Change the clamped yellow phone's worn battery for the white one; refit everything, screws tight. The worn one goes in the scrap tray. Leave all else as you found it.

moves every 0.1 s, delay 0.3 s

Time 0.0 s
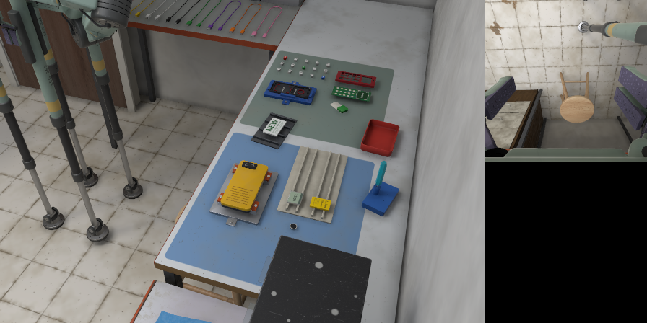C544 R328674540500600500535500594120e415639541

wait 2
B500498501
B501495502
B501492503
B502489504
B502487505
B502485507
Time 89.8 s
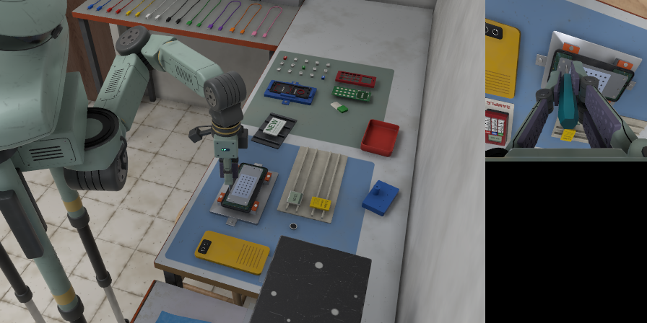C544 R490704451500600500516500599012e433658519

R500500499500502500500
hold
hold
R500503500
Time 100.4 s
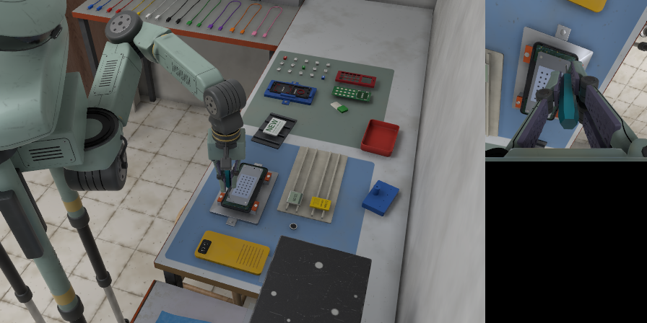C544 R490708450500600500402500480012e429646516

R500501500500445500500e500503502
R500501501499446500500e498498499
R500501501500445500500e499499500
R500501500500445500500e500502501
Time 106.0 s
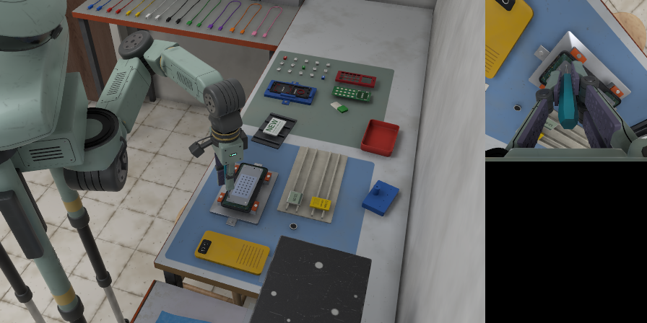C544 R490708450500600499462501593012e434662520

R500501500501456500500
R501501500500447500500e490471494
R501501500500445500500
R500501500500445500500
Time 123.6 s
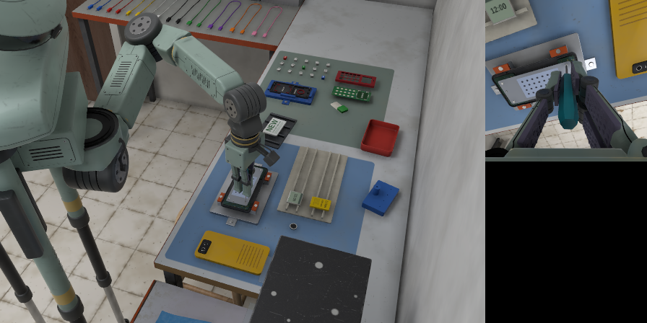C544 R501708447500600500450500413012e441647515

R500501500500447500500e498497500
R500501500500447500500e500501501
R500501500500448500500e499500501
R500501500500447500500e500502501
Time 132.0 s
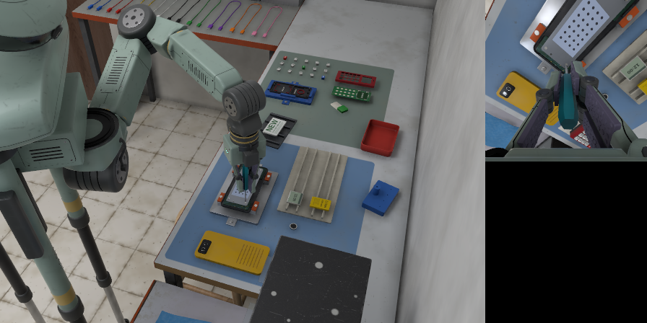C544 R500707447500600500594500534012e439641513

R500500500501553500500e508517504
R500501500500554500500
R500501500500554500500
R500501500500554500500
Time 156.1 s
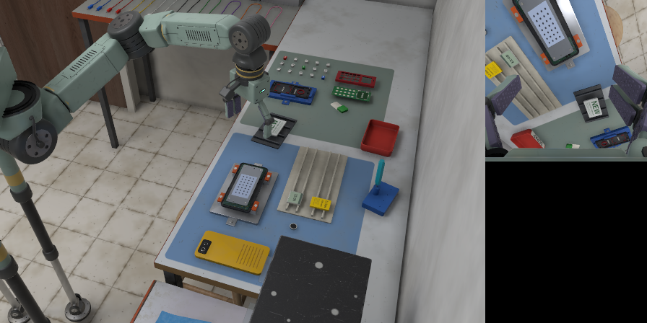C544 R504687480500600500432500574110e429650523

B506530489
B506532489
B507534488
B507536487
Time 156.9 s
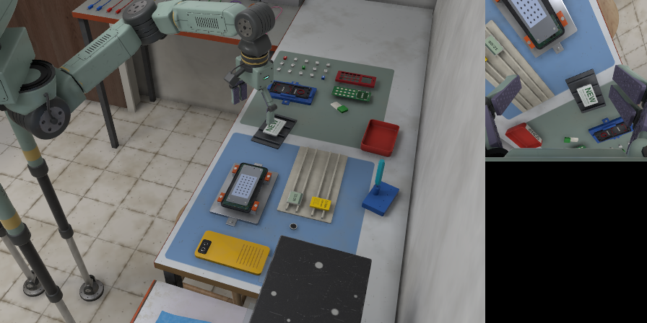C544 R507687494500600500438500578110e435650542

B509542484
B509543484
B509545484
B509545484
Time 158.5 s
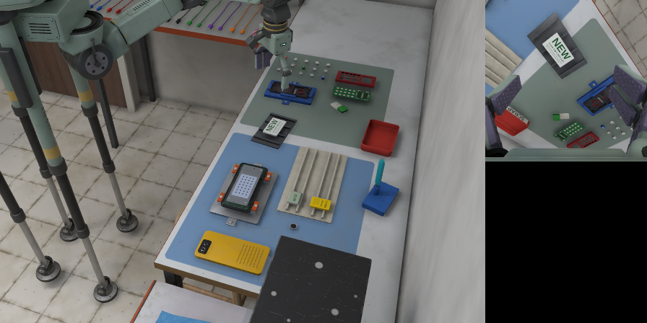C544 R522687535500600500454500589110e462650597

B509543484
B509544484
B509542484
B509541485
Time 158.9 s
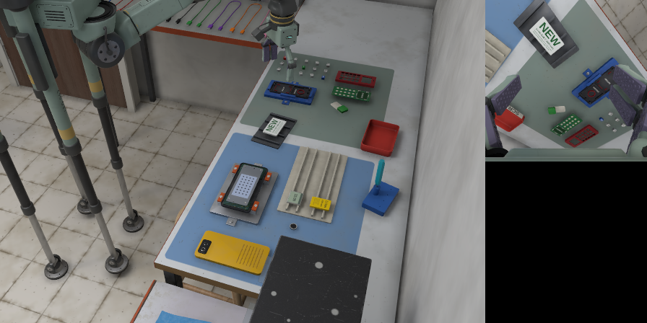C544 R526687543500600500458500591110e468650607

B508539486
B507538486
B507537486
B507535488
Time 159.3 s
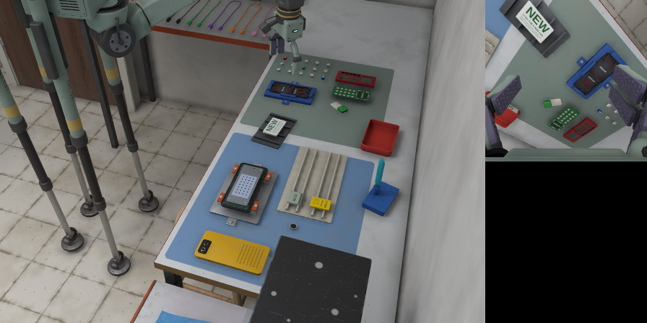C544 R531687551500600500462500593110e476650618

B507534488
B506531489
B506530489
B506528490
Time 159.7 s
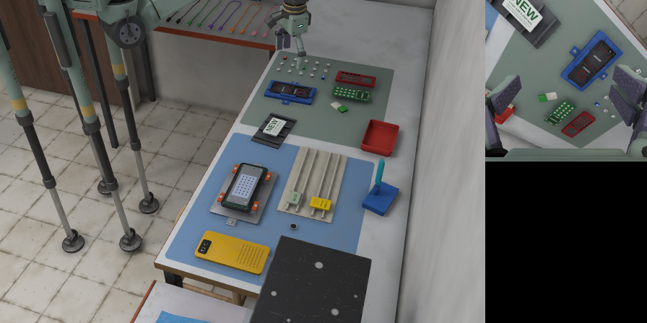C544 R536687559500600500466500594110e485650630

B505525490
B505523491
B504522492
B504519494
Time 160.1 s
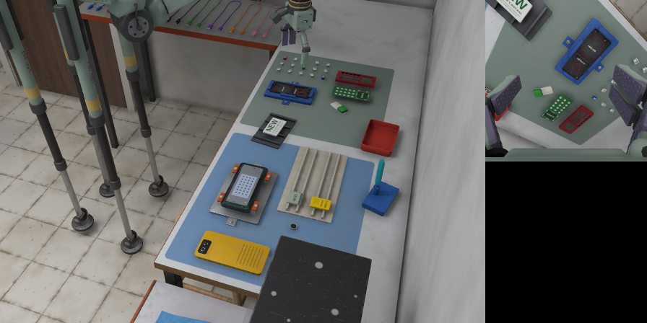C544 R540687564500600500469500595110e489650635

B503517494
B503514494
B502512495
B502510497
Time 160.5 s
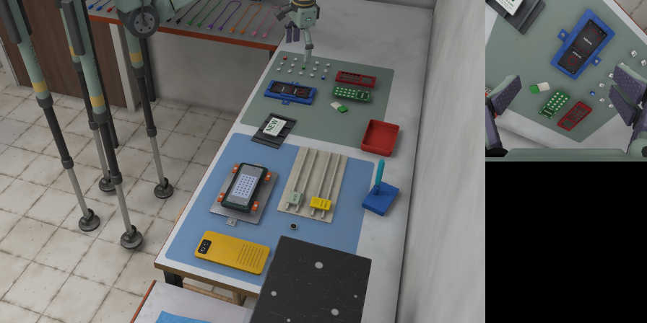C544 R543687569500600500471500596110e495650641

B501508498
B501505498
hold
B506504500
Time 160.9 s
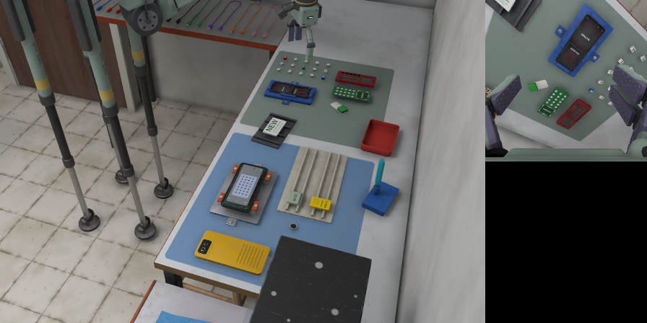C544 R544687570500600500472500596110e497650643

B517510500
B529519500
B536523500
B534522500
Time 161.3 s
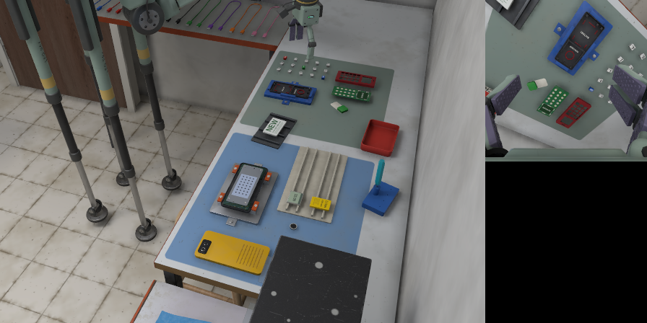C544 R547686571501600500473500596110e500650645

B523514500
hold
hold
hold
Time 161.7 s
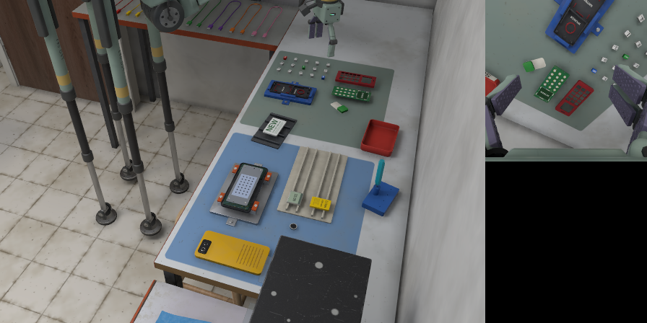C544 R563687576500600500473500596110e516650649

hold
hold
hold
hold
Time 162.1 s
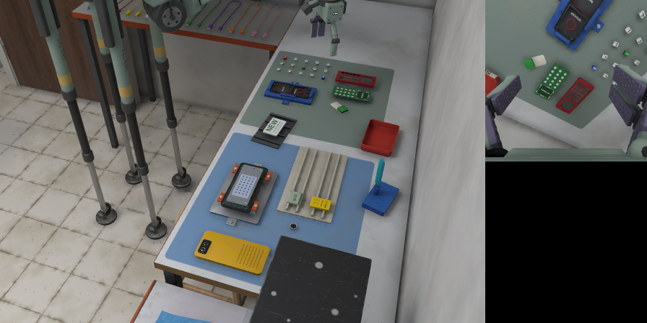C544 R562687575500600500473500596110e516650649

hold
hold
B505503499
B517510498
B531518497
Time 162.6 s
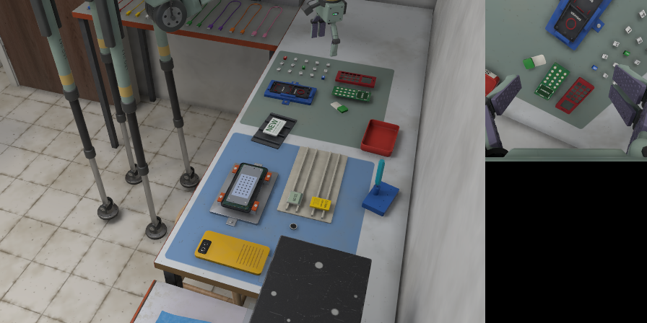C544 R563687576500600500472500596110e516650649

B541525496
B547528495
B548529495
B545526495
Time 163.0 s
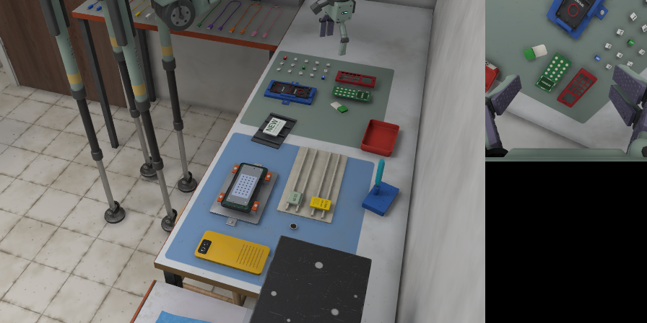C544 R575687577501600500473500596110e528650651

B536521496
B523514497
B510506499
hold
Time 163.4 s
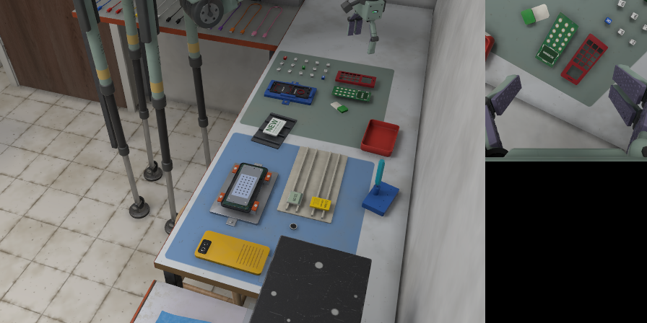C544 R596687579500600500475500597110e550650654

hold
hold
hold
hold
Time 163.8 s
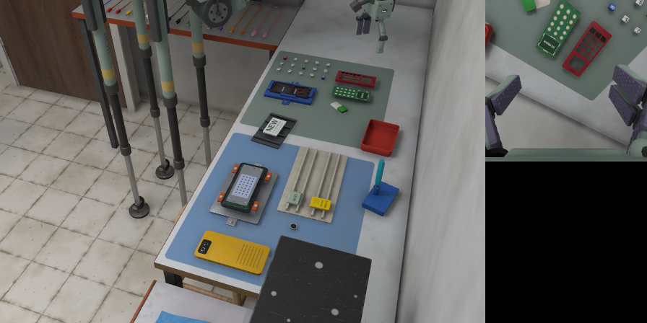C544 R598687580500600500475500597110e553650654

hold
R497501496500499500460
R493502491500498500460
R485504482500496500460
R479505474500494500462
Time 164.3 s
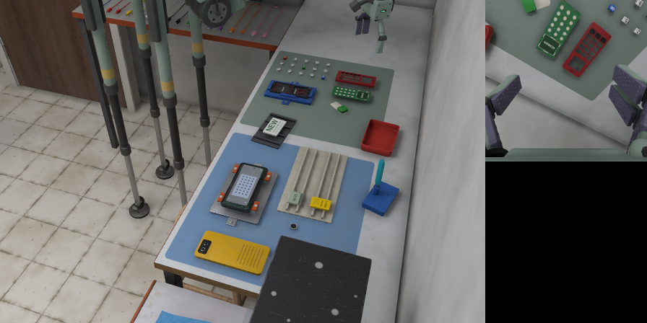C544 R597687579500600500474500597110e553650654

R472507465500492500500
R468508460500491500500
R466508459500491500500
R466508458499491500500
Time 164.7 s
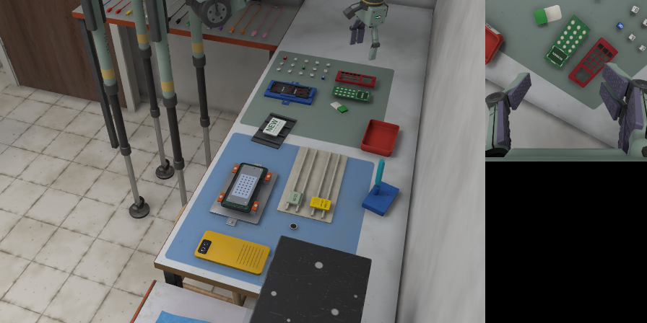C544 R591689571501600500468500595085e554649651

R467508459499490500500
R467508458500490501500
R466508458500490501500
R466508458499491500500
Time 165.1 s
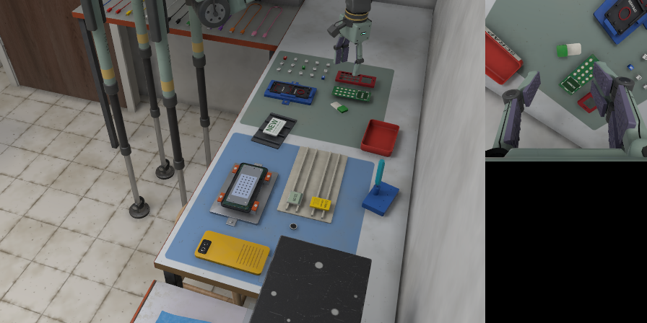C544 R576692553501600500455500589067e556648641

R467508459499491500500
R466508458499490500500
R465509457500490500500
R466508458500490500500
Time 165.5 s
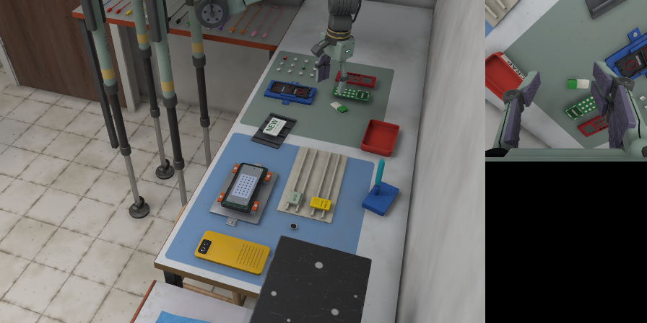C544 R562696536501600500443500582067e557646627

R466508458499490500500
R467508459499491500500
R466508458499491500500
R465509457499490500500
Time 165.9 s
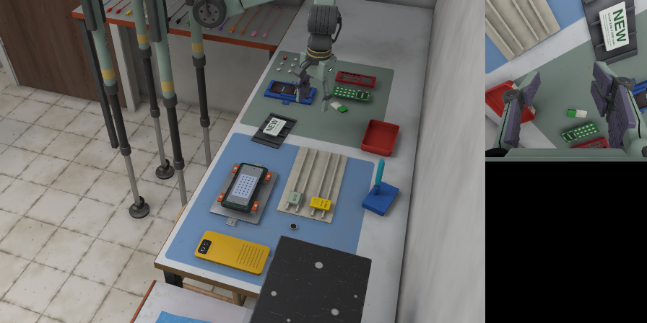C544 R546700516501600501430500571067e555645605

R466509458499490500500
R466509458500490500500
R466508458500490500500
R466508458499491500500
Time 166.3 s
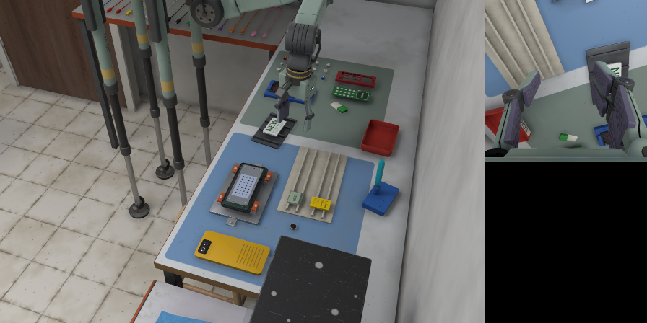C544 R533703500500600500421500562067e551646591

R466509457499491500500
R467508458499491500500
R468508460499491500500
R469508462499491500500
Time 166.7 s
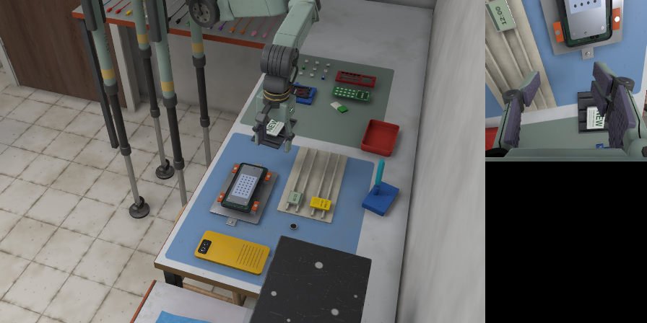C544 R518707482500600501413500550067e541648571

R475507469499492500500
R480504475499494500500
R487503483499496500500
R493502490
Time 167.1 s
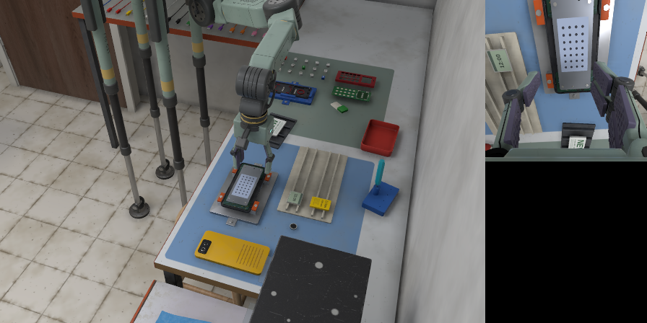C544 R504710466500600501408499538067e527652554

R498501496
R499500499
hold
hold
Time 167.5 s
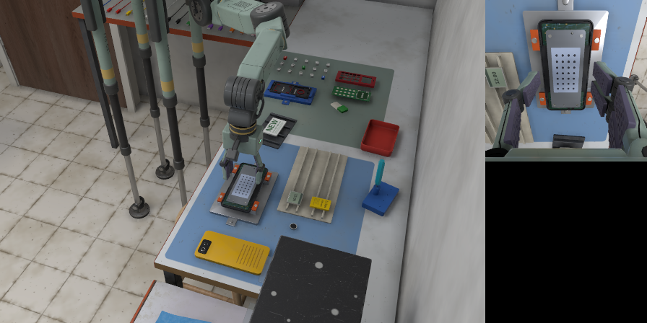C544 R499711459500600500406500533067e518655547

R502504503
R504510507500499500500
R505518509
R503522508
R502520506
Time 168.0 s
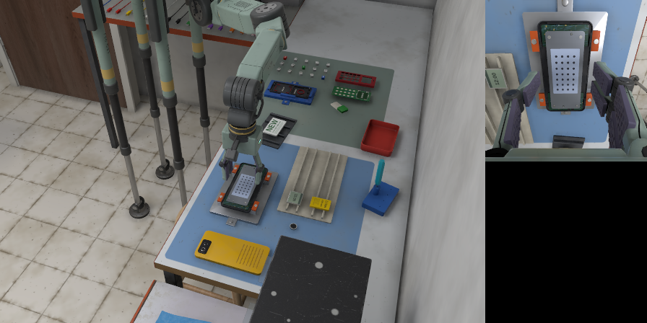C544 R500712460500600500406500533067e520655549

R501513502
R500506500
hold
R500500500
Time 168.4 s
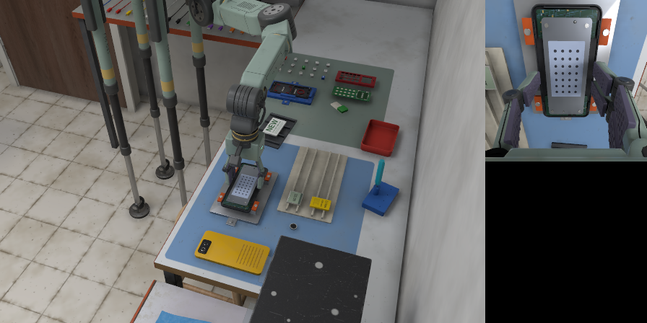C544 R501720463500600500405500533067e524658550

R500500500500500500480
R500500500
R500500500
hold
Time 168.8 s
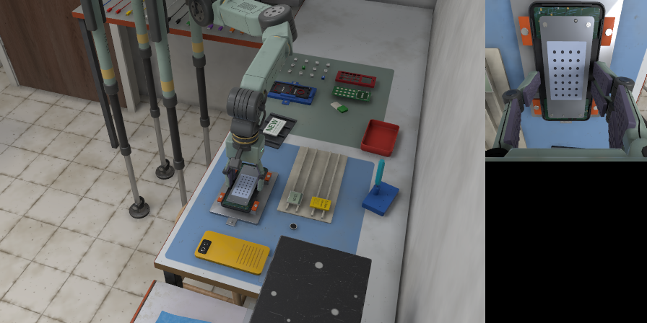C544 R501721463500600500405500533067e524658550

hold
hold
hold
R500500500500500499490
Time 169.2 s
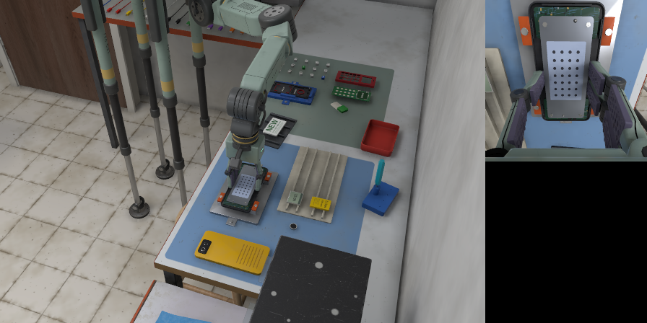C544 R501721463500600500405500533055e524658550

hold
R500500500500500500500
hold
hold
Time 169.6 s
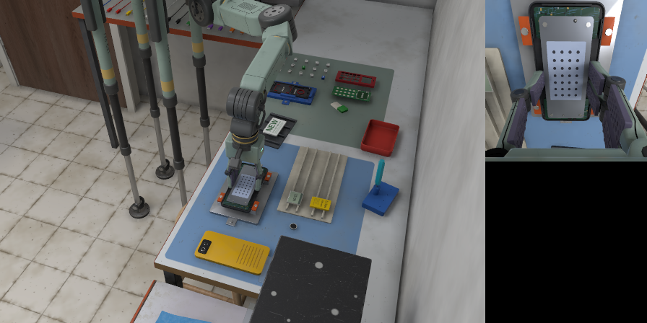C544 R501721463500600500405500533055e524658550

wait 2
R500499500
R500498500
R500497500
R500497500
hold
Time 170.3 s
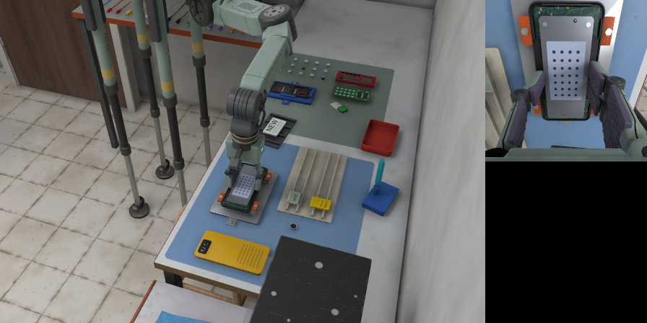C544 R501721463500600500405500533055e524658550

hold
hold
R501496500
R502492501
R508491504
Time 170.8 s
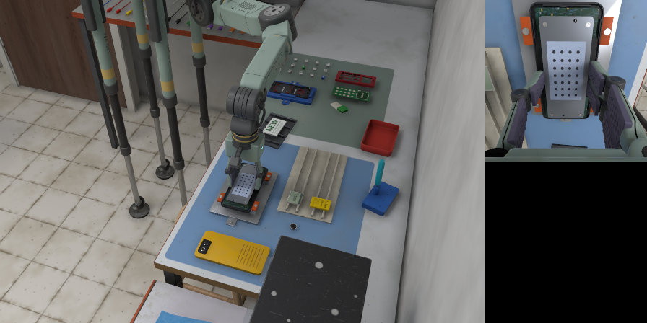C544 R501720463500600500405500533055e524658550

R516492509
R526493515
R534495519
R541497523
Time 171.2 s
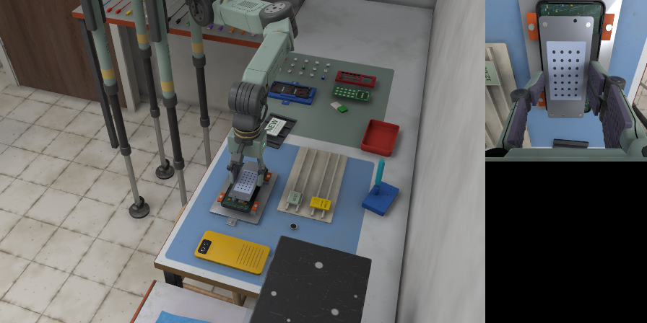C544 R504717465500600500405500533055e526656552

R545499525
R547500526
R546502526501499500500
R541505523
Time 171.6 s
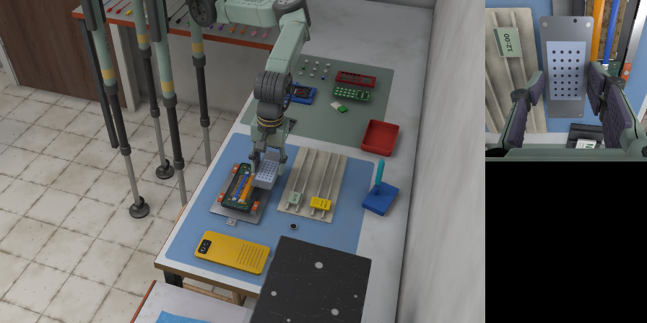C544 R518716472500600500405500533055e534654560

R534508519
R525511514
R518513510
R509512505
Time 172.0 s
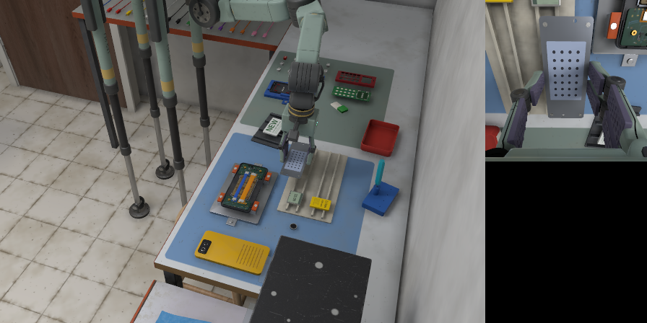C544 R537717483500600500405500532055e544654572

R503509502
hold
R500501500
hold
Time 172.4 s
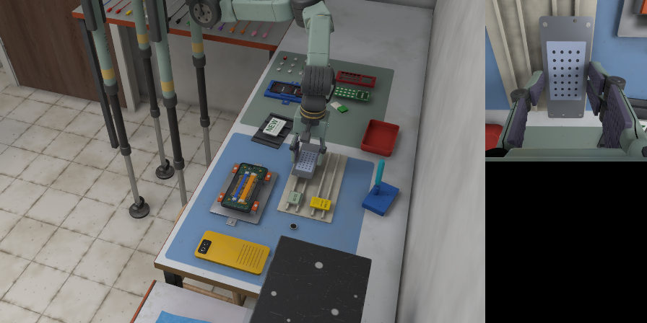C544 R543722486500600500405500532055e547657576

hold
R500505500
R500510500
R500511500
R500508499
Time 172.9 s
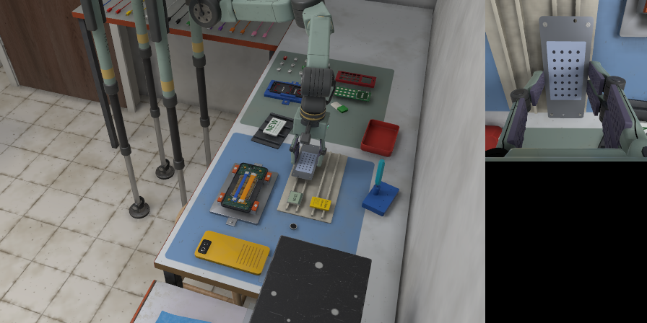C544 R543723486500600500405500532055e548657576

hold
R500502500
hold
hold
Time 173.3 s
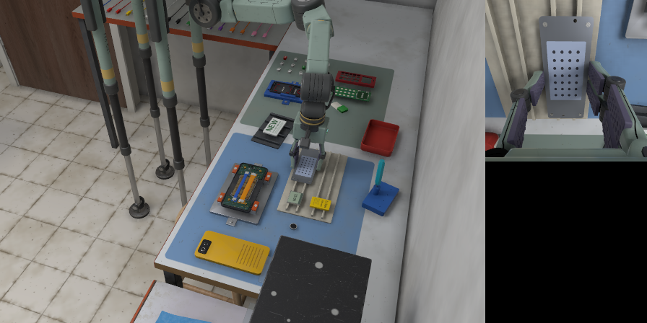C544 R543727486500600500405500532055e548659576

hold
R500501500500500500512
hold
hold
hold
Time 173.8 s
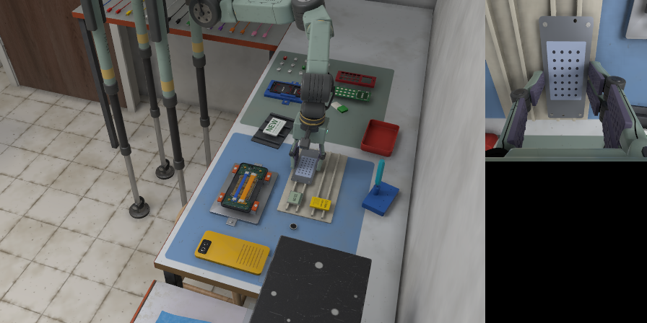C544 R543727486500600500405500532055e548659576

hold
hold
R501494500
R499487499
R492479495
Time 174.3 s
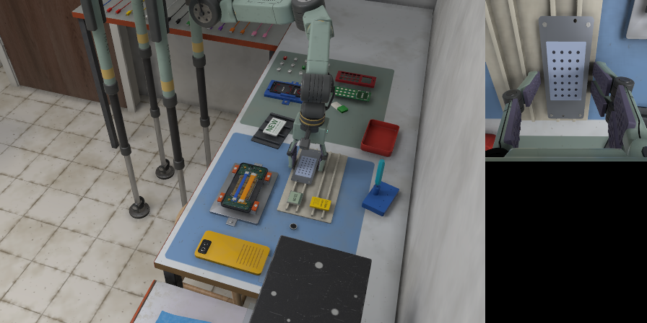C544 R543727486500600500405500532067e548659576

R482475490500500500484
R469478482
R458485475
R452493472
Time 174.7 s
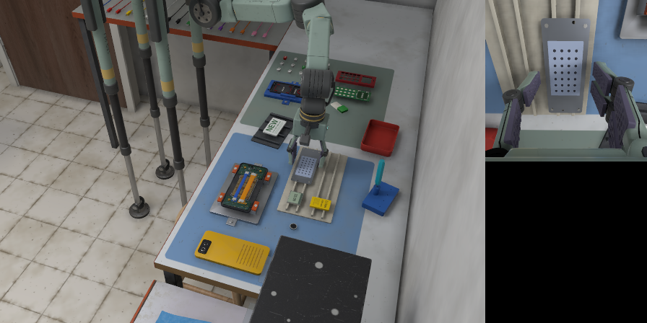C544 R541721485500600500405500532067e546656574

R451497472
R452499472500501500500
R455500473
R460501477
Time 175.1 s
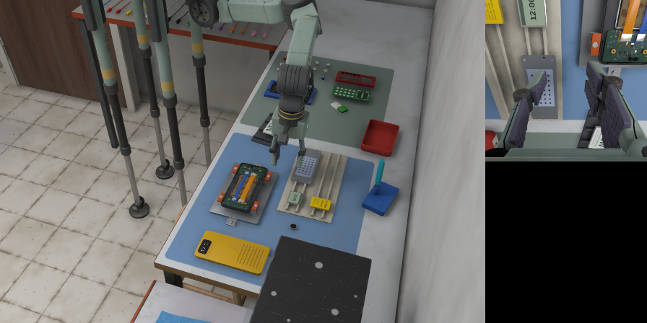C544 R523715475500600500405500532051e536654562

R468502482
R479502488
R487502493
R495501497
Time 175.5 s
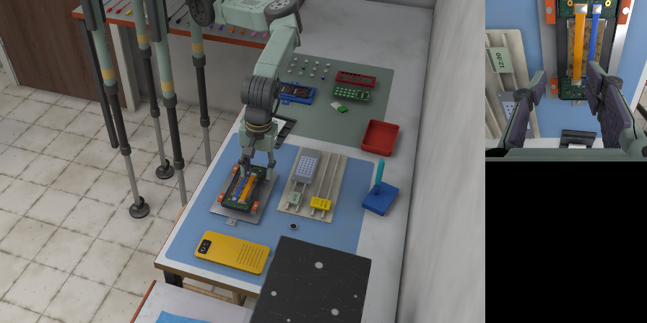C544 R507715465500600501405500533051e526656553

hold
hold
R500504500
R500508500
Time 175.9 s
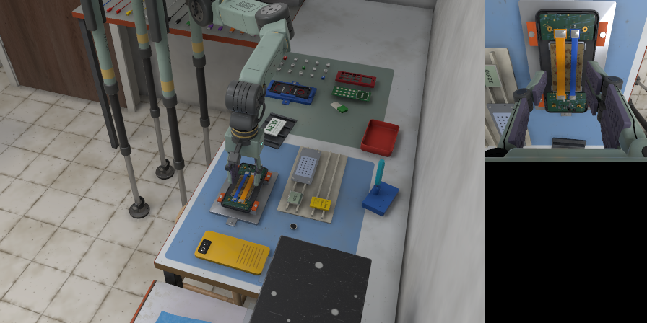C544 R500716462500600501405500532051e521657549

R500512500
R500513500
R500512500
R500508500
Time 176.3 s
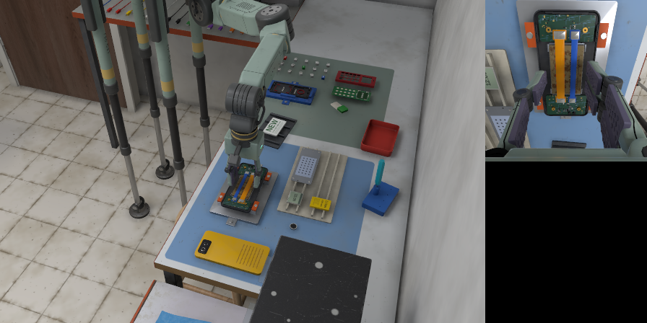C544 R500718461500600500405500532051e522657549

R500504500
hold
hold
R500500500499500500487
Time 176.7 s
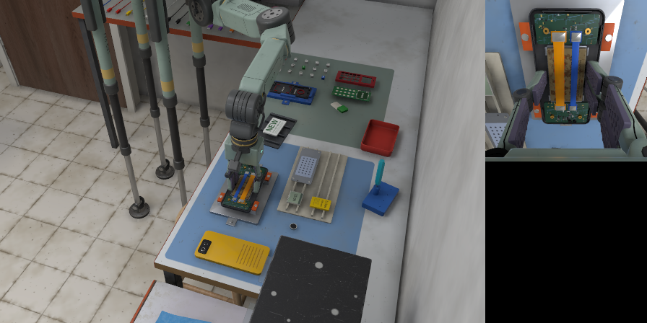C544 R500722461500600500405500533051e522659549

hold
R500500500500500500500
hold
hold
hold
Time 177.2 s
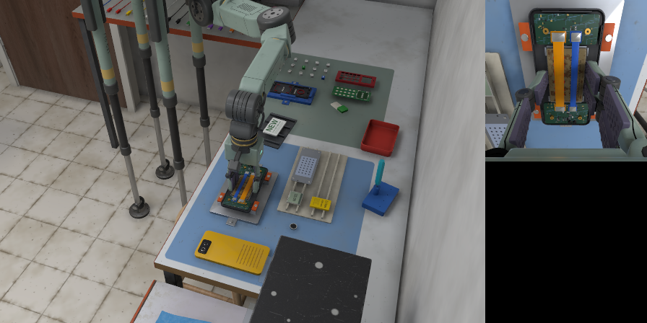C544 R500722461500600499405500533045e523659549

R500500500500500500490
hold
hold
hold
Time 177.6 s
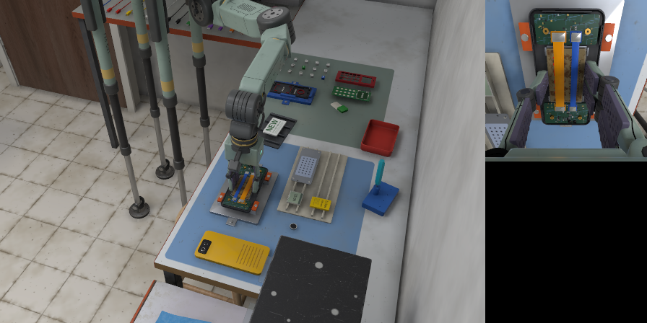C544 R500722461500600500405500532045e523659549

hold
R500499500
R500498500
R500495500
R500493500
R500491500
R500493500
